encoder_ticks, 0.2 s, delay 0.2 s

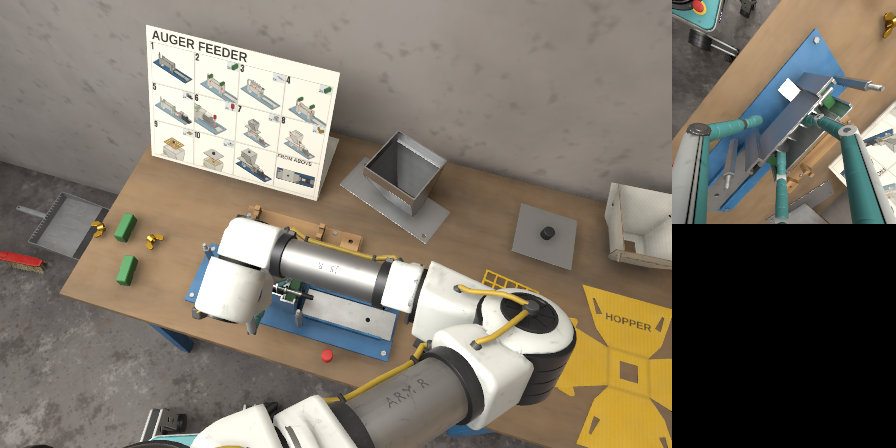R joints 56 67 -84 132 -137 76 -102, 377 -236 70, 34 -5 -94, 93 -11 35, 64, tips 0 -44 200, 32 13 204, -33 14 204. Torso joints 450. Base. Camera 72 -327 933, 46 -6 -89, -5 -100 4
2690,2814,1088,3553,484,2909,885,64,0,-44,200,32,13,204,-33,14,204,450,0,0,2048

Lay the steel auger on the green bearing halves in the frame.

2722,2827,1112,3582,531,2947,876,77,0,-54,200,38,19,203,-38,19,202,450,0,0,2048
